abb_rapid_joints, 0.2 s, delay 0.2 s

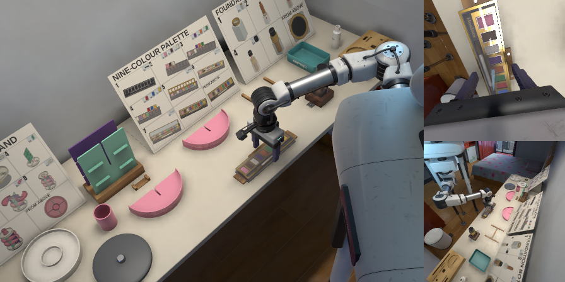R joints 8 98 -96 117 -85 81 -27, 523 334 812, 0 0 -100, 71 71 0, 74. Torso joints 560. Base. Camera -368 348 1909, 65 11 -75, 4 -99 -11
MoveAbsJ [8.2,98.3,-95.9,116.8,-85.3,81.1,-27.3], vmax, fine, tool0;
g_MoveTo 74.1;
Set_torso [559.7];
Set_base [0.0,0.0,0.0];

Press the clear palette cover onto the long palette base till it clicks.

MoveAbsJ [9.1,102.7,-89.0,116.1,-78.2,85.4,-28.6], vmax, fine, tool0;
Set_base [0.0,0.2,0.0];
